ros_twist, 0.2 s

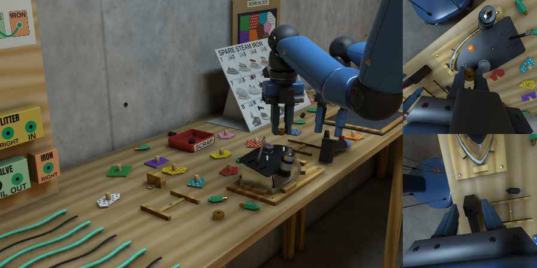R 465 -77 95, -5 26 -96, 98 17 0, 48. L 476 106 138, -1 1 -100, 55 83 0, 22. Base. Camera -308 1007 536, 73 -60 -33, -64 -77 -2

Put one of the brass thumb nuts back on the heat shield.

right_twist: {linear: {x: 0.000, y: 0.000, z: 0.000}, angular: {x: 0.00, y: 0.00, z: 0.00}}
right_gripper: {position: 0.048}
left_twist: {linear: {x: -0.001, y: -0.038, z: -0.006}, angular: {x: -0.04, y: -0.03, z: 0.29}}
left_gripper: {position: 0.016}
cmd_vel: {linear: {x: 0.000, y: 0.000}, angular: {z: 0.00}}
